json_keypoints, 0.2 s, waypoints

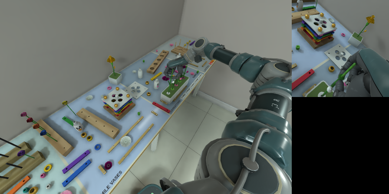R 481 -472 174, -7 20 -98, 77 63 8, 0, tips 18 36 106, 19 53 108, 7 43 70, -10 41 62, -21 40 56. Base. Head -34 49. Camera 117 -51 629, 54 -37 -75, -56 -83 0
{"arm": {"points": [488.7, -495.6, 291.3, 473.1, -477.9, 173.2, 488.5, -465.2, 174.8], "thumb": [17.8, 35.8, 105.8], "index": [18.9, 52.9, 108.0], "middle": [6.6, 43.4, 69.8], "ring": [-9.7, 41.0, 62.1], "little": [-21.2, 39.5, 56.3]}, "base": [0.0, 0.0, 0.000], "head": [-0.600, 0.848]}

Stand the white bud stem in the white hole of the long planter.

{"arm": {"points": [488.1, -494.4, 287.4, 472.4, -476.6, 169.3, 487.8, -463.9, 170.9], "thumb": [17.2, 38.0, 105.5], "index": [18.9, 51.4, 107.1], "middle": [6.6, 43.3, 69.7], "ring": [-9.8, 40.3, 61.9], "little": [-21.0, 39.0, 57.0]}, "base": [-0.1, -0.1, 0.000]}
